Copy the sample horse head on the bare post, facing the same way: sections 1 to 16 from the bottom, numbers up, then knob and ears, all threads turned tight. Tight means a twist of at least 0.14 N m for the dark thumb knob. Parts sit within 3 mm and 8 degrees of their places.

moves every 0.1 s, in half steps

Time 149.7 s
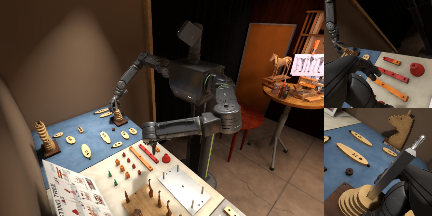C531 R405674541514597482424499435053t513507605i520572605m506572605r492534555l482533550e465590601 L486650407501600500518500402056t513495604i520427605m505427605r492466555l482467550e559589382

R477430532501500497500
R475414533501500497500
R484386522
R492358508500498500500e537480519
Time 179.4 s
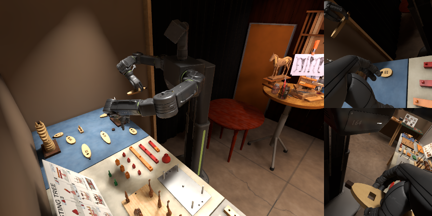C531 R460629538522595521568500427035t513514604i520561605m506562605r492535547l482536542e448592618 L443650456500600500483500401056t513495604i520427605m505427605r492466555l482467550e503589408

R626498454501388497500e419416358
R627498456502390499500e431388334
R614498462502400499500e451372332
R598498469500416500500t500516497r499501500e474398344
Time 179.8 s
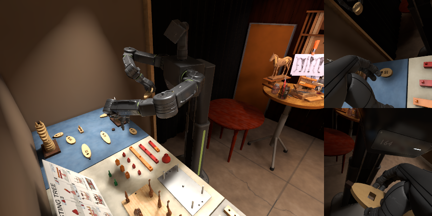C531 R479629531506595530598500478035t512514604i520561605m506562605r492535547l482536542e437578594 L443650456501600500483500401056t513495604i520427605m505427605r492466555l482467550e503589408

R570498481500440500500e492426379
R542500491499466498500e499458431
R520500500499484498500
hold
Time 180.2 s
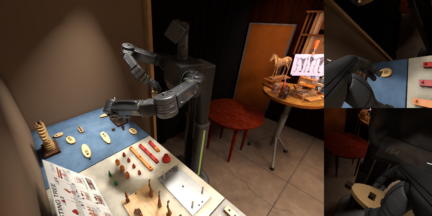C531 R485629529500595531600500499034t512514604i520561605m506562605r491536547l482536542e436569579 L443650455500600500483500401056t513495604i520427605m505427605r492466555l482467550e503589408

Rt501511499i500494499m500495499
hold
B501499501
Ri499495499 B505493509
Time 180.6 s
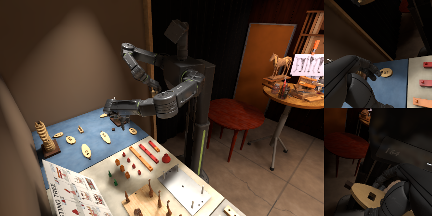C531 R485629529500595531600500500035t512514605i520561605m506562605r491536547l482536542e435569579 L443650455500600500483500401056t513495604i520427605m505427605r492466555l482467550e503589408

B513481525
B523468541
B529459552
B532456556
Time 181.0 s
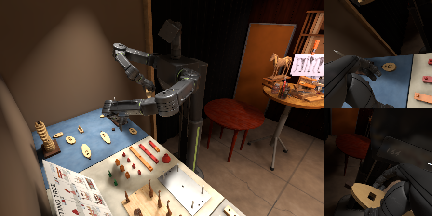C531 R471629531497595531599500512035t512514605i520561605m506562605r491536547l482536542e419569576 L438650453501600500495500400056t513495604i520427605m505427605r492466555l482467550e503589412

R497500503 B530458553
B524466543
B515479528
B507490514
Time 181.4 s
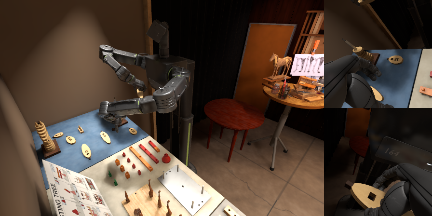C531 R458629532494595530597499522035t512514605i520561605m506562605r491536547l482536542e400568568 L434650451501600500506500400056t513495604i520427605m505427605r492466555l482467550e504589417

B505487515
Rt502512498 B508474528
B514460544
B519451554
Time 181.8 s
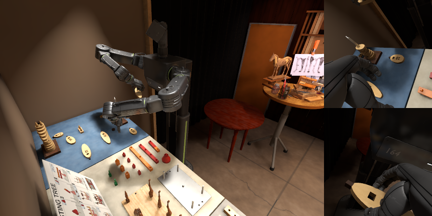C531 R451629533490595530595500531035t512514605i520561605m506562605r491536547l482536542e390569566 L435650450500600500515500401056t513495604i520427605m505427605r492466555l482467550e505589423

B520449556
B518453552
B513464540
B508479524
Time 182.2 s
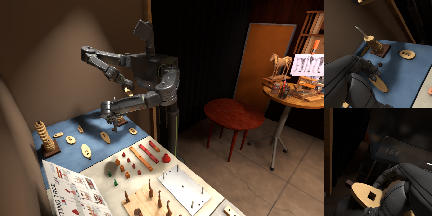C531 R435629536487595528590499544035t513514605i520561605m506563605r491536547l482536542e371569558 L430650451501600500528500404056t513495604i520427605m505427605r492466555l482467550e506589434

B503490513
B502485517
B503471531
B506457546
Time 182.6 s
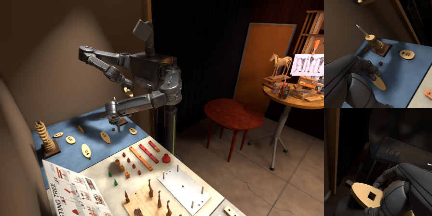C531 R433629536484595527587500550035t513514605i520561605m506563605r491536547l482536542e365569555 L434650451500600501535501406056t513495604i520427605m505427605r492466555l482467550e507589439

B508449555
B508447556
B507453550
B505465538
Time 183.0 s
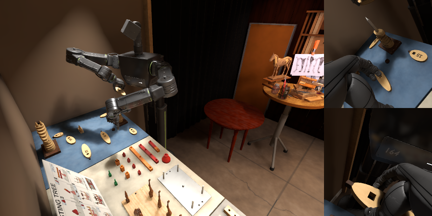C531 R416629540482595524578499562035t513514605i520561605m506563605r491536547l482536542e350569548 L429650457501600500549499413056t513495604i520427605m505427605r492466555l482467550e508589455

B503481522
hold
hold
hold
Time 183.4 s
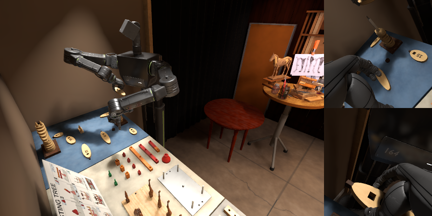C531 R417629539480595524577500564035t513514605i520561605m506563605r491536547l482536542e346569545 L432650456500600500551500414056t513495604i520427605m505427605r492466555l482467550e508589458

hold
hold
R492518508
R493536509
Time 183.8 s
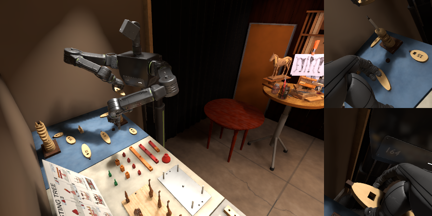C531 R416630540481595524577500564035t513514605i520561605m506563605r491536547l482536542e346569545 L431650456500600500551500414056t513495604i520427605m505427605r492466555l482467550e508589458

R492550512
R490548513500502500500t500512498i500494499m499493498
R493534509t500513498i500493499
Rt501515497i499492498m499492497
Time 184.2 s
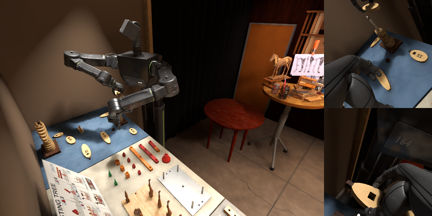C531 R414638541481595524577499563035t512514605i520561606m505562605r491536547l482536542e345574546 L431650456500600500551500414056t513495604i520427605m505427605r492466555l482467550e508589458

Rt501513498i499493499m500493498
Rt501511498i499494499m500494498
hold
hold
R476506491498498496500t501516497i499493498m500493498e489504516
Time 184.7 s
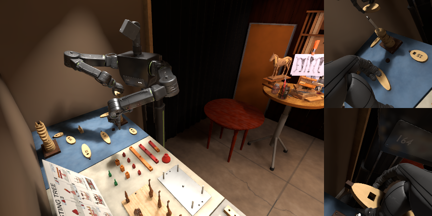C531 R414638541481595524577500563035t512514604i520561605m505562605r491536547l482536542e344574546 L431650456500600500551500414056t513495604i520427605m505427605r492466555l482467550e508589458

R457516481499498492500t501517497i499492498m500492498e483502527
R455524482e486500523
R472530490t501519496e498502505
R490532498t501521496i499491498m499491497e505506491
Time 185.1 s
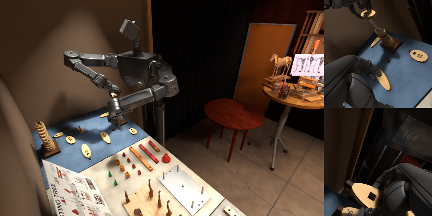C531 R408641538484596524577497564035t512514604i520560605m506562605r491536547l482536542e342574549 L431650456500600500551500414056t513495604i520427605m505427605r492466555l482467550e508589458

R500534500t501518496m499492497e505512487
R503534501t502520496m499490497e503514488
R501532502t501517497i500492499m500492498
R501522502
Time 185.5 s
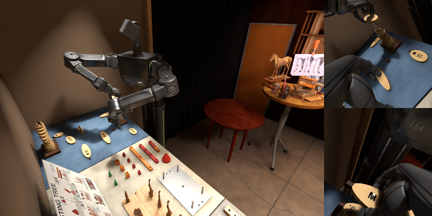C531 R408647538484596524577497564034t512514604i519561605m505562605r491536547l482536542e343576547 L431650456500600500551500414056t513495604i520427605m505427605r492466555l482467550e508589458

Rt502519496i499491498m500491497
Rt502518497i499491498
Rt502520496i499490498m500490497
Rt502522495i499489498m500489497
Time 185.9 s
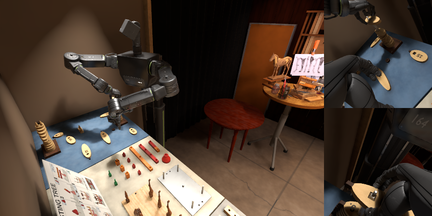C531 R408649538484596524577497564034t512515605i520561606m506562605r491536547l482536542e343577546 L431650456500600500551500414056t513495604i520427605m505427605r492466555l482467550e508589458

Rt502523494i499488497m500488496
R500520504
R500554504t502516497i499491498m499492498
R501586502t502517497m499491498e509552475
R501600502t503520496i499490498m499490497e511558471
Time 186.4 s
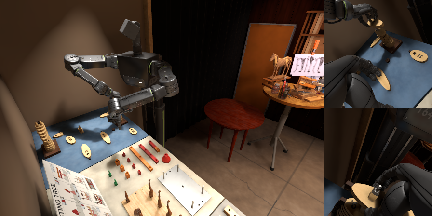C531 R408655538484596524577497564034t512514605i520560605m505562605r491536547l482536542e343581545 L431650456500600500551500414056t513495604i520427605m505427605r492466555l482467550e508589458

R501584502t501511499i500495499m500495499e513548475
R500552504t499500500i500499500m501500500
R499524503t499499500i500501500m500501500
R499506503t500499500i500502500m500502500
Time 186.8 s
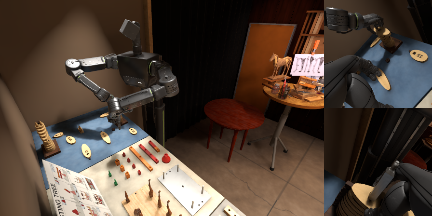C531 R408666538484596524577497564037t511513605i520561606m506563605r491536547l482536542e345587542 L431650456500600500551500414056t513495604i520427605m505427605r492466555l482467550e508589458

Rt500498500i500502500m500502500
Rt500498500i500503500m500503500
Rt501494500i500508500m500507500r500498502l500499503
Rt501496500m500506500r500498503
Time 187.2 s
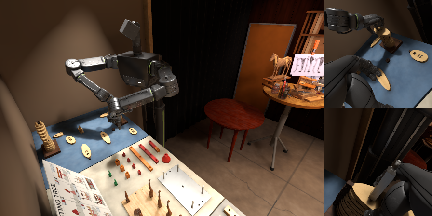C531 R408666538484596524577497564044t512510605i520566606m506567605r491536547l482535543e345587542 L431650456500600500551500414056t513495604i520427605m505427605r492466555l482467550e508589458

Rr500499505l501498505
Rr500500503l500499502
Rr500500502l501498503
Rr500500502l501499502
Rl501499502
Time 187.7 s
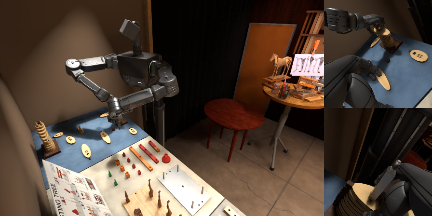C531 R408666538484596524577497564051t512507605i520570606m506571605r491534553l482533548e345587542 L431650456500600500551500414056t513495604i520427605m505427605r492466555l482467550e508589458

Rr500500502
Rr500500502l500500501
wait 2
R509478492t500497500i500504500m500503500
R517460479498500501500
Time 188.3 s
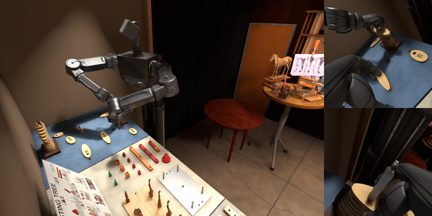C531 R409665537484596523577497564054t512506605i520572606m506572605r491534555l482532550e345587542 L431650456500600500551500414056t513495604i520427605m505427605r492466555l482467550e508589458

R522450460497500503500i500503500
R515458444495500504500
R488472416494502502500e519486479
R457490395496504500500e514498483
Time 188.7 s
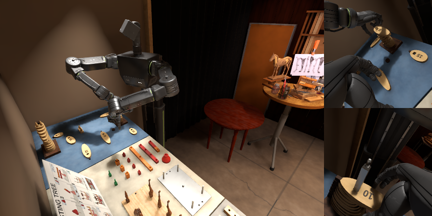C531 R410658527482596521577500564057t512505605i520574606m506574605r491534555l482532550e348583538 L431650456500600500551500414056t513495604i520427605m505427605r492466555l482467550e508589458

R432516379497506497500e514518481
R424542374497506497500e525526467
R426576379e537542456
R434604391496504500500e546568450 Le497502499
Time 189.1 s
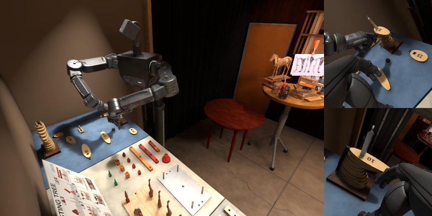C531 R398666506485597521579499561057t512504605i520574606m506574605r491534555l482532550e351587534 L431650456500600500551500414056t513495604i520427605m505427605r492466555l482467550e508589458

R443628407496502500500e552590454
R452638425494502501500e556610458
R467630449e556602467
R481608471e551584476
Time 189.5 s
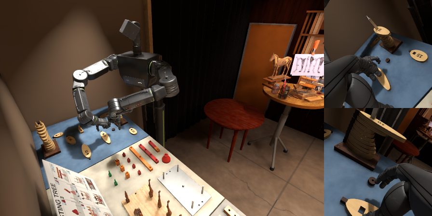C531 R391687494486597521580499560057t512504605i520574606m506574605r491534555l482532550e360602527 L431650456500600500551500414056t513495604i520427605m505427605r492466555l482467550e508589458

R491570489496500502500
R497536497
R499514503
hold
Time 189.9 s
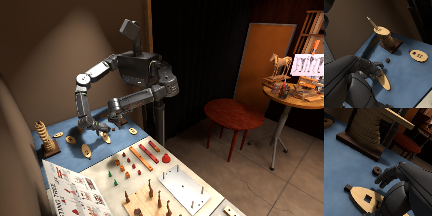C531 R391693493486597520580500560057t512504605i520574606m506574605r491534555l482532550e364609526 L431650456500600500551500414056t513495604i520427605m505427605r492466555l482467550e508589458

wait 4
R499498503
hold
hold
R499516503501500497500t500505500i500496500m500494500
R501532502504500494500t500510500i500490500m500489500
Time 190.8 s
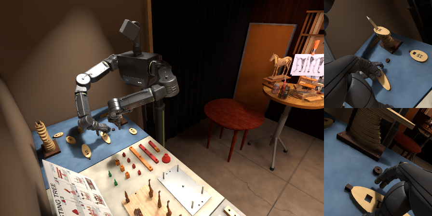C531 R390694493486597519580500560055t512505605i520573606m506573605r491534555l482532550e364609526 L431650456500600500551500414056t513495604i520427605m505427605r492466555l482467550e508589458

R501532502t500511500i500489500m500488500e527532493
Rt500510500i500489500m500488500
Rt500503500i500492500m500498500
Rt500507499i499498499m499496499
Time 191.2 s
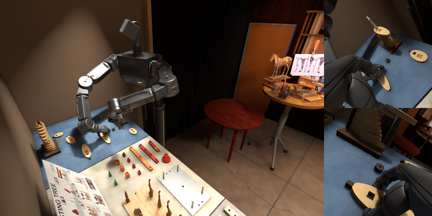C531 R391697493488597521580496560038t513512605i520562606m506563606r491534555l482532550e367613525 L431650456500600500551500414056t513495604i520427605m505427605r492466555l482467550e508589458

Rt500516496i499496498m499493497r500500498l500500498
Rt501523495i499493498m499490497l501500498
Ri499492498r500500498
Rt500522495i499489498m499487497r500500498l501501498
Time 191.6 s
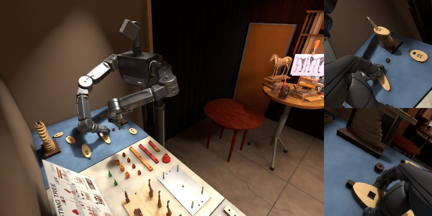C531 R390698493488597521580497560036t513514604i520562605m506564605r491534553l483532548e367613525 L431650456500600500551500414056t513495604i520427605m505427605r492466555l482467550e508589458

R500484504498500501500t500521495r500500498
R500452504497500503500t500520496i499490499m499488498r500500498l500500498
R502406510496500506500t500519496i499492498r500500498l500500498e456424510
R508366518m500489497r500500498e448396516
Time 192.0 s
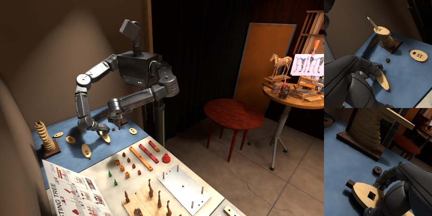C531 R390692493487597520580499560035t513514604i520561605m505563606r492534551l482533546e363607526 L431650456500600500551500414056t513495604i520427605m505427605r492466555l482467550e508589458

R517342539t500518496i500492498r500500498l500500498e444378526
R528336560i500493499r500501498l500501498e444378542 Le496498500
R539340581502498499500r500501498e450382550
R548350597m499490497e454394559
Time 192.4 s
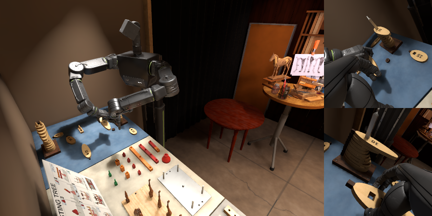C531 R394667500485597518580501560036t512514604i520561605m506563606r492535548l482534543e354587532 L431650456500600500551500414056t513495604i520427605m505427605r492466555l482467550e508589458

R554360610e462402562
R559370621502498499500e469412564
R565390631504496498500t501517497r500501499l500501499e476424560
R572414641e484438553
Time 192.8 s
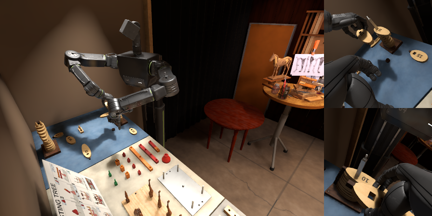C531 R403645518485597517579501562036t512514604i520561605m505563606r492535548l482534543e348571542 L431650456500600500551500414056t513495604i520427605m505427605r492466555l482467550e508589458

R569442640504496498500e491454539
R560468624e496468526
R544486592e498484512
R526496554e500496504
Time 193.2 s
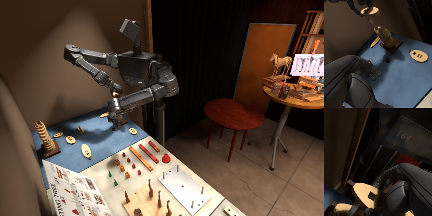C531 R413638538484597518578501563036t512514604i520561605m505563606r492536547l482535542e347564547 L431650456500600500551500414056t513495604i520427605m505427605r492466555l482467550e508589458

R513498525e498502501
hold
hold
hold
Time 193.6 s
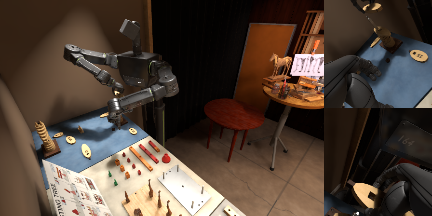C531 R415638541485597519578500563036t512514604i520561605m505563606r492536547l482535542e347564547 L431650456500600500551500414056t513495604i520427605m505427605r492466555l482467550e508589458

hold
hold
R476508491501498497500t502525494i499490498m500486495l500500501
R455516482502498495500t502529492i499488497m500484494
R455526482t503530491i499486497m499483494
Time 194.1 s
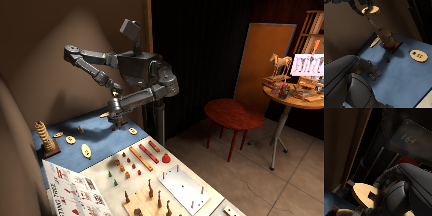C531 R411640539487597519577498563035t512514604i520560605m506562605r492536547l481535543e345566549 L431650456500600500551500414056t513495604i520427605m505427605r492466555l482467550e508589458

R472530490
R488534498i498487497
R498534501e503514488
R503534501
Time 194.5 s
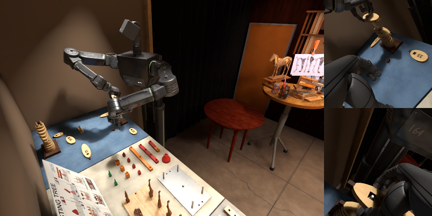C531 R408645538487597520577497564035t512514604i520560605m505562605r492536547l481535543e343570549 L431650456500600500551500414056t513495604i520427605m505427605r492466555l482467550e508589458

R503532501
R501522502
hold
hold
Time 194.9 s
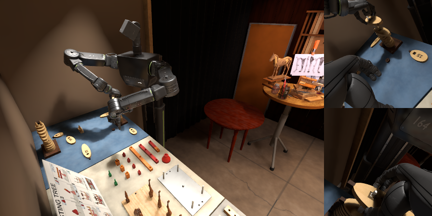C531 R409649538487597520577497564035t512514604i520561605m505562605r492536547l481535543e344572547 L431650456500600500551500414056t513495604i520427605m505427605r492466555l482467550e508589458

hold
R499530503
R499560503
R501580502e500562476
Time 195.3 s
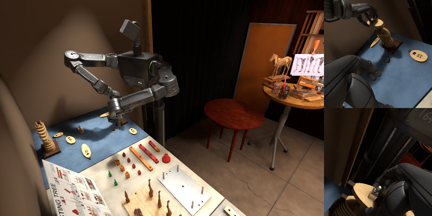C531 R409654538487597520577497564035t512514604i520561605m504562605r492536547l481535543e344575546 L431650456500600500551500414056t513495604i520427605m505427605r492466555l482467550e508589458

R501580502t501523495i499490498m500487496e498566481
R501556502t500508499i500496499m500495499e496550491
Rt500499500i500501500m500501500
Rt500499500i500501500m500501500
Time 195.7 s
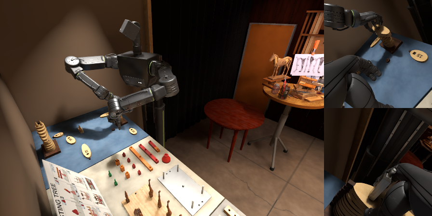C531 R409663538487597520577497563038t512512605i520562605m505564606r492536547l481535543e344583544 L431650456500600500551500414056t513495604i520427605m505427605r492466555l482467550e508589458

R499502503t500499500i500502500m500502500
Rt500498500i500502500m500502500
Rt500495500i500506500m500505500r500499501l500500501
Rt500493500i500508500m500507500r500498503l500500502
Rt500496500m500505500r500499505l500499503
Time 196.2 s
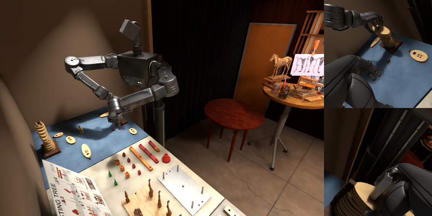C531 R408663538487597520577497564048t512508605i520568606m505569606r492535548l481535544e344584544 L431650456500600500551500414056t513495604i520427605m505427605r492466555l482467550e508589458

Rr500499504l501498505
hold
Rt501501500r500500502
Rr500500502
Rm501500500l500500501
